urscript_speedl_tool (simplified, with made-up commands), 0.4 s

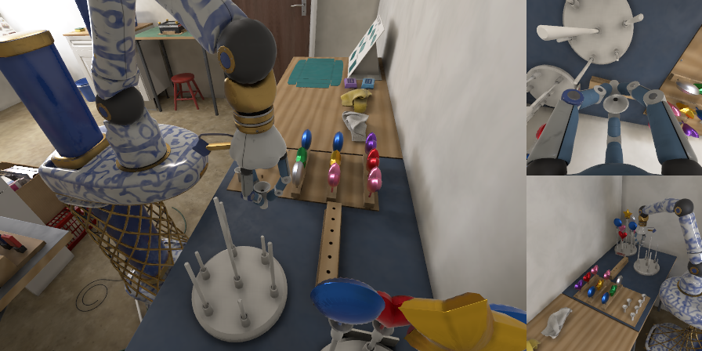R -25 343 354, 1 100 1, 48 -1 88, 10, tips 0 -12 147, 12 7 148, -12 6 147. Base. Camera 600, -4 64 77, 100 7 0

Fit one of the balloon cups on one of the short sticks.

speedl(in_tool([-0.079, -0.202, 0.013, 0.00, 0.00, 0.00]), a=5)
rq_move(255)
set_thumb([0.000, 0.000, 0.000])
set_index([0.000, 0.000, 0.000])
set_middle([0.000, 0.000, 0.000])
set_base([0.000, 0.000, 0.000])
